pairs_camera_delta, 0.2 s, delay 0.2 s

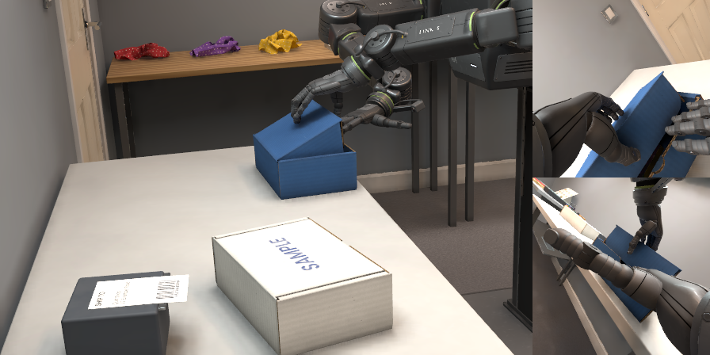R 194 -55 1673, -23 97 -8, -71 -23 -67, 81, tips 103 1 27, 22 121 81, 4 131 83, -13 123 80, -33 107 67. L 98 -113 1562, -21 92 32, 97 24 -6, 58, tips 13 -4 104, 18 -74 105, 3 -75 105, -10 -76 102, -23 -77 91. Base. Camera 1270, -7 -95 -29

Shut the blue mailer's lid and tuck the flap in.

R: position x=+1 y=+5 z=+1 rotation rx=+0.2 ry=+0.3 rz=-1.4 thumb thumb_x=-1 thumb_y=-1 thumb_z=+0 index index_x=+0 index_y=+1 index_z=-2 middle middle_x=-1 middle_y=-5 middle_z=+7 ring ring_x=-1 ring_y=-12 ring_z=+12 little little_x=-4 little_y=+1 little_z=-3 | L: position x=+0 y=+2 z=+0 rotation rx=+0.3 ry=-0.1 rz=+0.5 grip=-15 thumb thumb_x=-1 thumb_y=-5 thumb_z=+0 index index_x=+0 index_y=+0 index_z=+0 middle middle_x=+0 middle_y=+0 middle_z=+0 ring ring_x=+0 ring_y=+0 ring_z=+0 little little_x=+0 little_y=+0 little_z=+0 | base forward=+0 left=+0 turn_left=+0.0
